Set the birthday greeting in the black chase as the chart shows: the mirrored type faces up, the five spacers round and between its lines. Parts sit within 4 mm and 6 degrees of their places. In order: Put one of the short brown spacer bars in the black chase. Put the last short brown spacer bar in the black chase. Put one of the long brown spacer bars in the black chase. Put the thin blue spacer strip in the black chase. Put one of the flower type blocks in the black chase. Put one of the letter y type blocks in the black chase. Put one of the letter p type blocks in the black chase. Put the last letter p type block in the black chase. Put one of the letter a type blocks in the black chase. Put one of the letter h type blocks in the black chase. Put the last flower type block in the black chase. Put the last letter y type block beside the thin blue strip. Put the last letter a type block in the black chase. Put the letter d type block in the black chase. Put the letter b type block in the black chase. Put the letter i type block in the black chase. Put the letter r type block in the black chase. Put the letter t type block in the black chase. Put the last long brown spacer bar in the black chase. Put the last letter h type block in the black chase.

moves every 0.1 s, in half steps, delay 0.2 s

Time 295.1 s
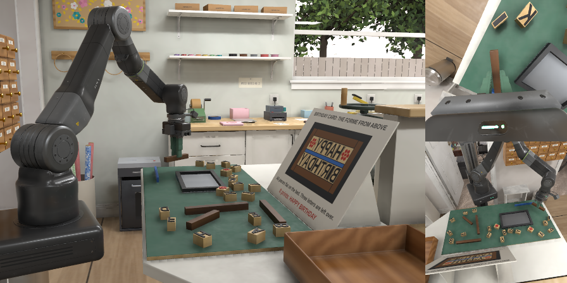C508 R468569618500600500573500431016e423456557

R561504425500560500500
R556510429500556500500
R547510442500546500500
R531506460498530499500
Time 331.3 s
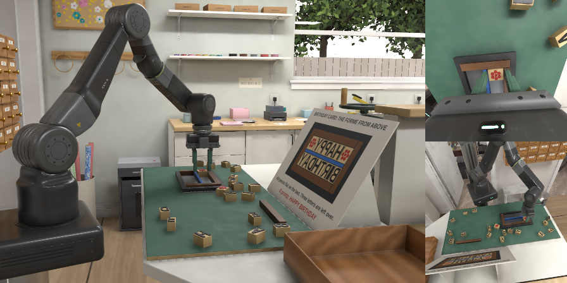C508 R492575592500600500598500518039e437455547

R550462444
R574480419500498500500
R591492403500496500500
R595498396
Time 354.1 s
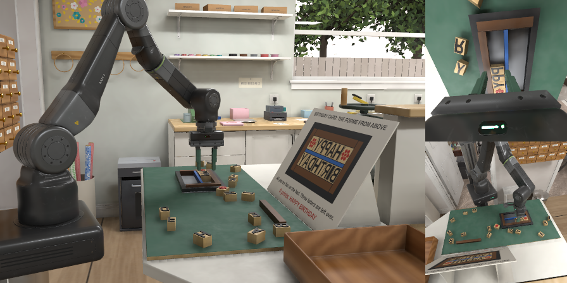C508 R496571576500600500402500480039e438450538

R560492587500462500500
R564498592502460501500
R560506590502460501500
R557510583501464498500
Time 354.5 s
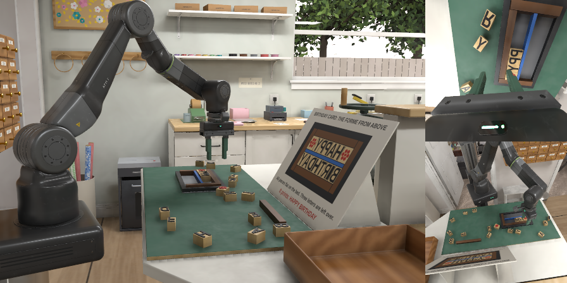C508 R506566591500600499409500458046e443457545

R548512568501470498500
R536514552503476499500
R523510532503484499500
R511506516500492500500
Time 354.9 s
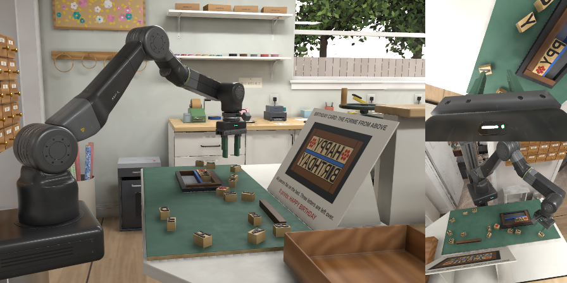C508 R520568611500600500425499433046e453475559

R504504505
R500504500
hold
hold
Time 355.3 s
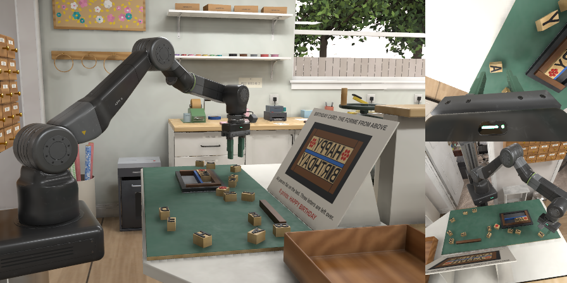C508 R522570615500600500429499429046e455478561

hold
R500512496
R500526496501502498500
R499532497
R499528497
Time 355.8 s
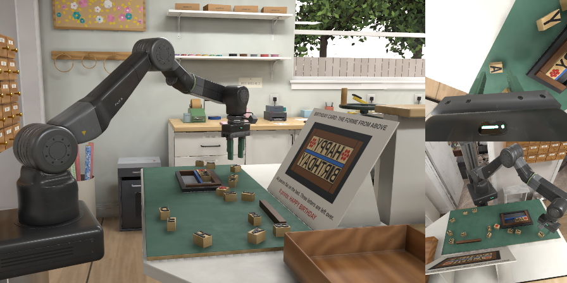C508 R522571615500600500429500429046e455479561

R499518497
R499508497500500500481
hold
hold
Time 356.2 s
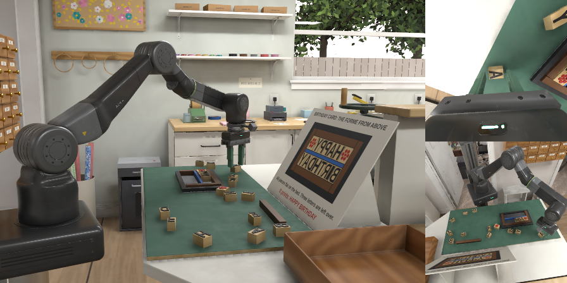C508 R523578615500600500429500430046e456481562

hold
hold
hold
hold
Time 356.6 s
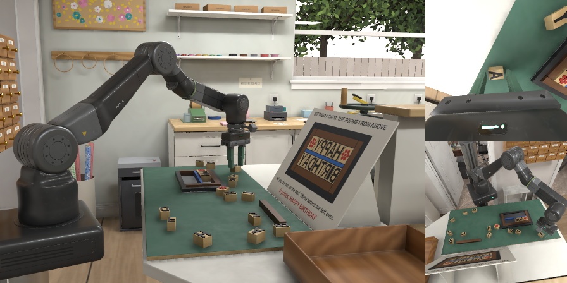C508 R523578615500600500429500430034e456481563

R499498497500500500492
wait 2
R498480499
R498460499
R498446496502498501500
R497444493502492501500
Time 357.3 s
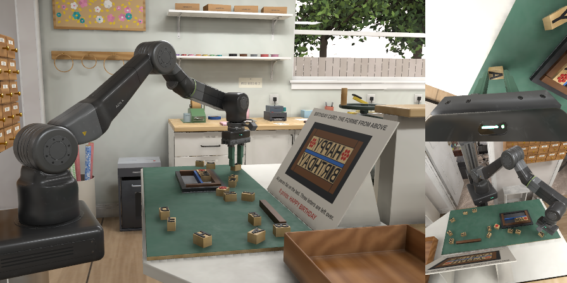C508 R522574615500600500429500430033e455479562

R490458482500476500500
R482476471500458500500
R475488457500436500500
R469496447500418500500
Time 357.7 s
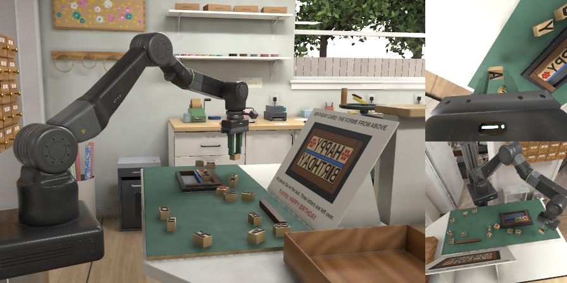C508 R521566613500600500439500421033e453475559

R466498440500410500500
R466498440500408500500
R466498440498408499500
R463498441498408499500
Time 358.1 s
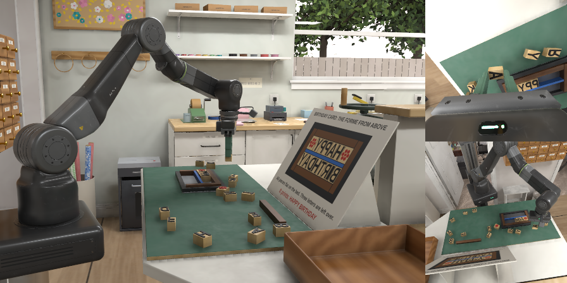C508 R513565599500600501506501400033e448463550

R463498441499408502500
R464498439499408502500
R466498440500408500500
R465498442500408500500
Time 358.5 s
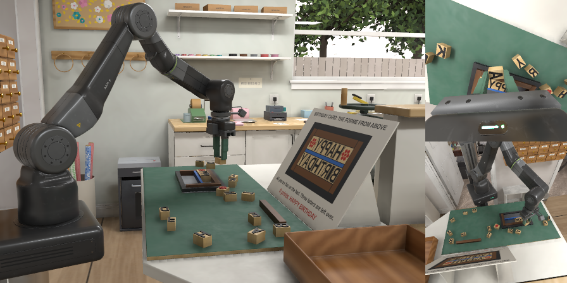C508 R506565586499600500570501429033e443455542

R466504444500412500500
R468510448500418500500
R473512456498430499500
R479514464498446499500
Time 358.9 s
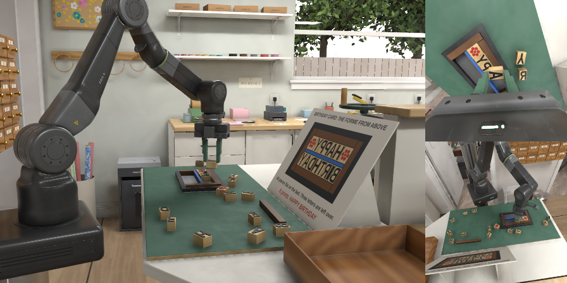C508 R499566575499600500598501481033e439450537

R487510478500466500500
R491506488500482500500
hold
R498500496500498500500
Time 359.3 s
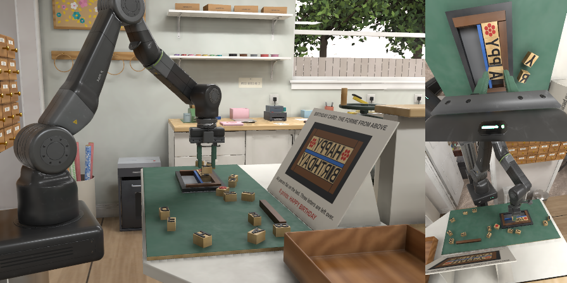C508 R496569569500600500598500518033e437448534

hold
hold
hold
R498504499
R498512499
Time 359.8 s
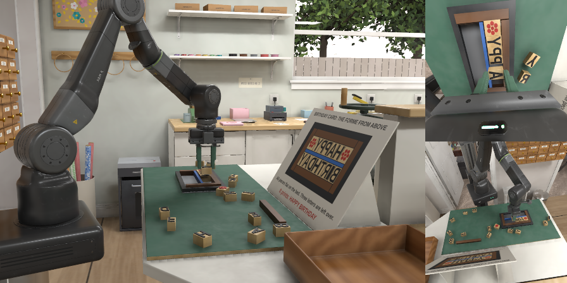C508 R495569569500600500598500519033e437448534

R499520497
R499522497
R502522501
R502520504
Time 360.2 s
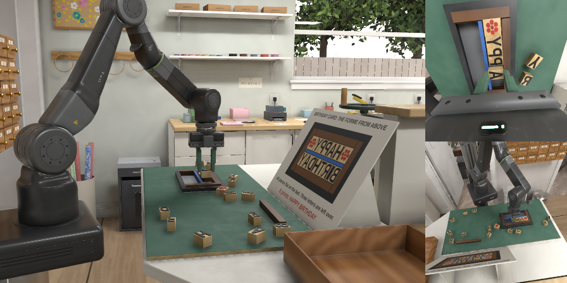C508 R496573568500600500598500519033e439449536

R501514503
R501508503501500498510
R500504500501500498506
hold
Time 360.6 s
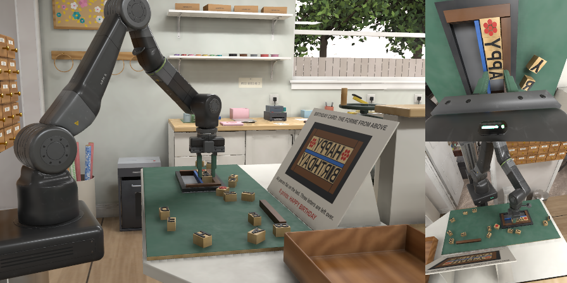C508 R496577569500600500598500518033e441451538

hold
hold
hold
R498500499
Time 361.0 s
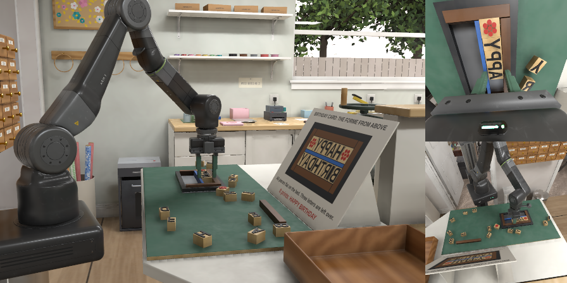C508 R496577569500600500598500519040e441451538

hold
hold
hold
R499484497
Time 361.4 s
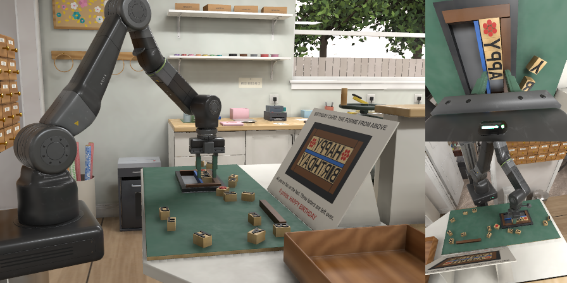C508 R496577569500600500598500519040e441451538

R500468496
R500454481500504500500
R498452461500510500507
R497464426500518500500
R498480394500526500500
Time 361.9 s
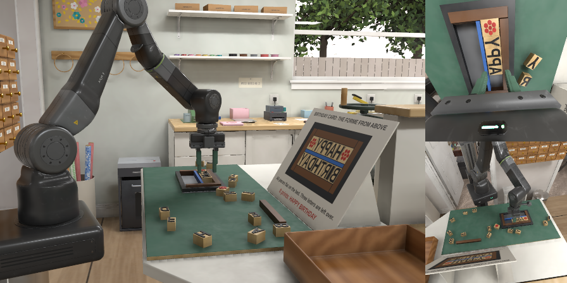C508 R496571568500600500598500517039e438448534

R497492372500530500500
R497498361500532500500
R496500358500534500500
R498498359500534500500
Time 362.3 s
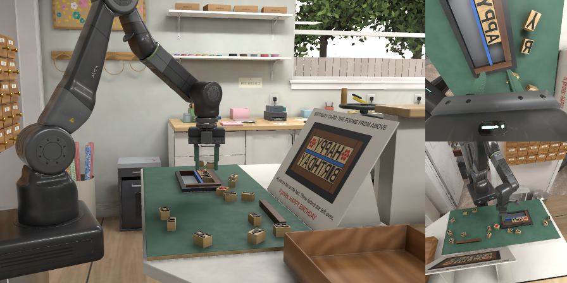C508 R496566546500600500600500499046e435442522

R498498359497534501500
R496500358497534501500
R496500358498534499500
R499500357498534499500
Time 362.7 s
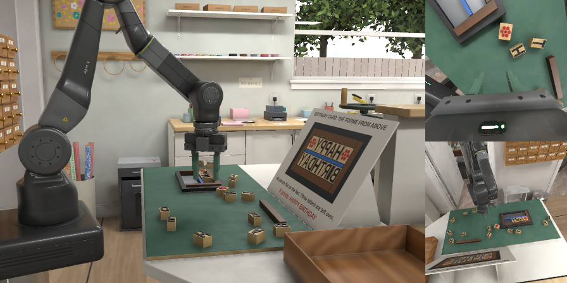C508 R496566515500600501596501473046e434439508

R499500357497534501500
R498500359497534501500
R497506365498532499500
R498510375498530499500
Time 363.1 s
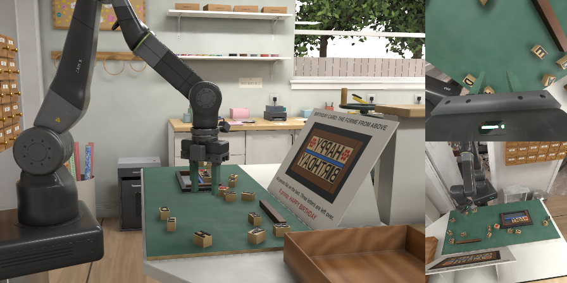C508 R496566484500600501586501449046e436439496

R500514395497524501500
R500516418497520501500
R500512449497512501500
R499506474498506499500
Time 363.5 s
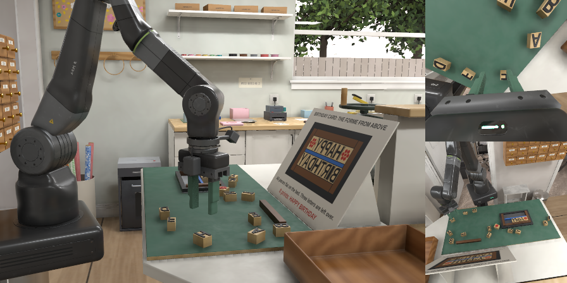C508 R496568456500600501572501431046e441441484

R499502490
R499500497
hold
hold
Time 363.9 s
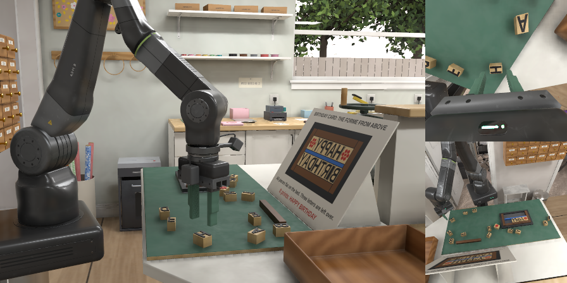C508 R496570449500600501568500426046e443443480

hold
hold
R498498503
R497498505
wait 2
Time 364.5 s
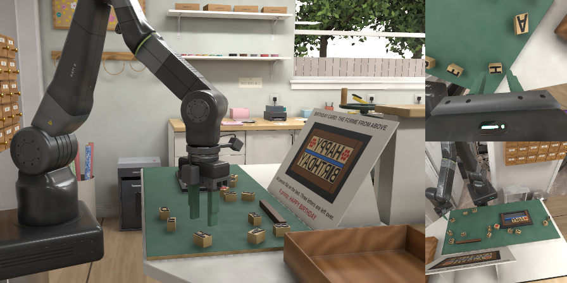C508 R496570449500600500568500426046e443443480

hold
R497514501500502500500
R495528501
R496532502500502500500
R497528501
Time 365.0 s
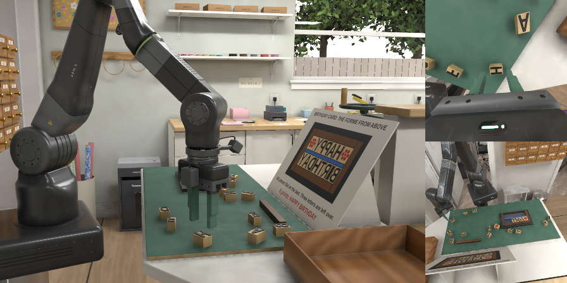C508 R496574449500600500567500426046e445444480

R497520501
R499508502500500500481
R499502502
hold
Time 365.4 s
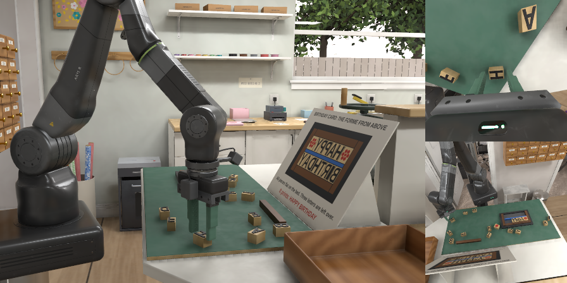C508 R496578449500600501567500425046e449446479

hold
hold
hold
hold
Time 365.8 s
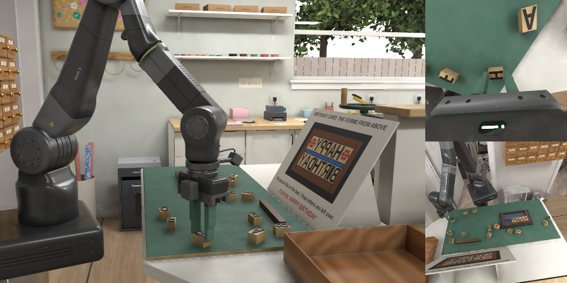C508 R496578449500600501567501425033e449446479

R497498501500500500492
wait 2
R499480502
R498462503
R497448505
R498446511500498500500
R499460537500490500500
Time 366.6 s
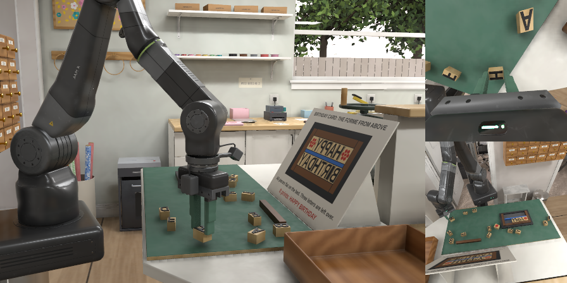C508 R496573449500600500567500425033e443443480

R501478568500482500500
R501490603500474500500
R502496629500466500500
R502498641500464500500
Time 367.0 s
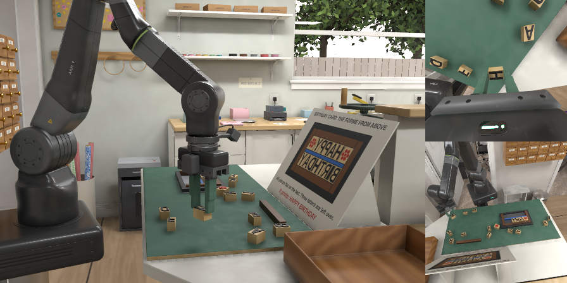C508 R496566457500600500572500431033e438440485

R500500644500464500500
R500500644503462499500
R502498645503462499500
R502498645503464499500
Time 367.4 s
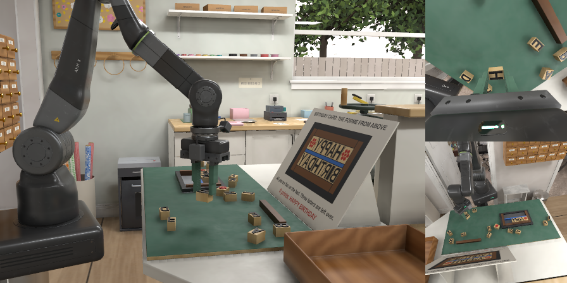C508 R496565491500600499590500455033e434438501

R502500645502464501500
R503502644502462501500
R503502644503462499500
R503504639503464499500
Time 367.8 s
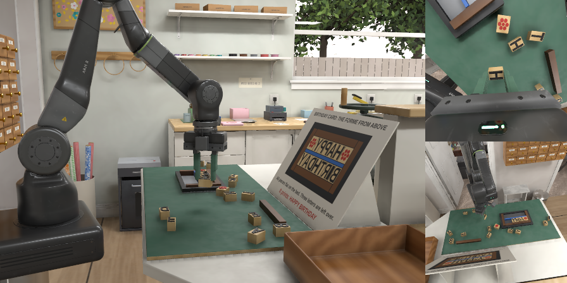C508 R496565519500600499598500479033e434439510

R502510629502468501500
R502514606502472501500
R502514583503478499500
R500512551503486499500
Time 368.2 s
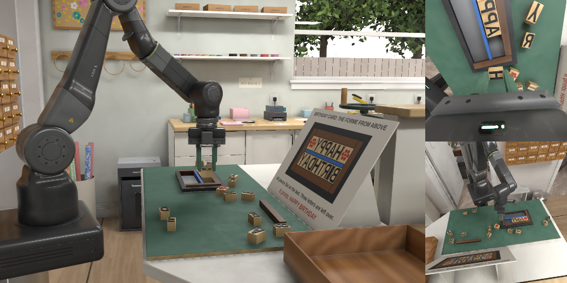C508 R496567550500600499600500506033e436443524

R501506526
R501502510500498500500
hold
hold
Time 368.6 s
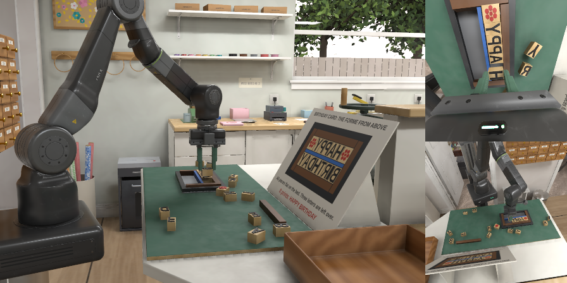C508 R496569563500600500598500518033e438447531

hold
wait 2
R499498495
hold
hold
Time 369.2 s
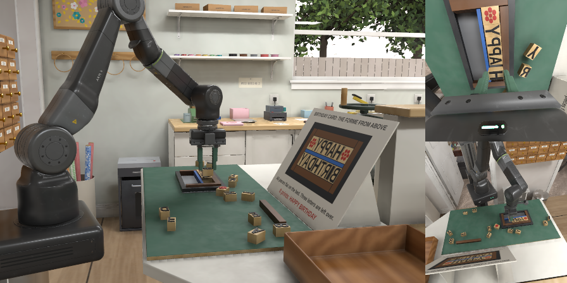C508 R497569563500600499598500518033e438447531

hold
R498504499
R498510499
R499518497
R498524499
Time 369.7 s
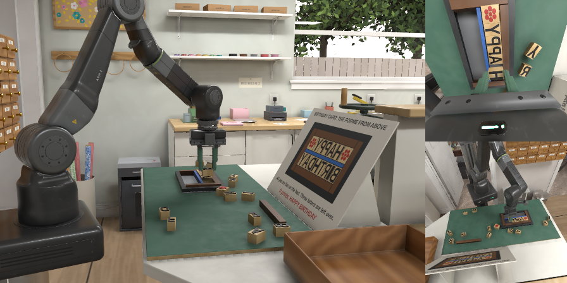C508 R497570563500600499598500518033e438447531

R499524502
R501520503
R501514503
R502510501501500498510
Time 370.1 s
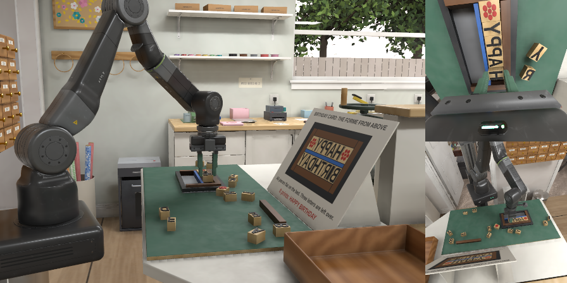C508 R497575563500600499598500518033e440449534

R500504500501500498506
hold
hold
hold
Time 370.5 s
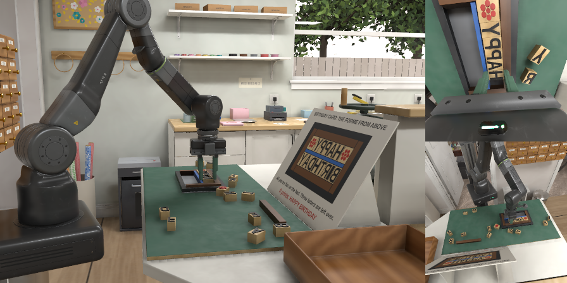C508 R497577564500600500598500518033e442450535

hold
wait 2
R499484497
R499468497500498500500
R503458488500488500500
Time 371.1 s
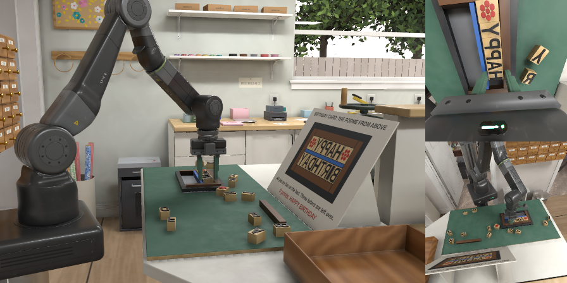C508 R497577564500600500598500518039e442450535

R510456476500474500507
R521468454500452500500
R527484435500434500500
R530496427500426500500
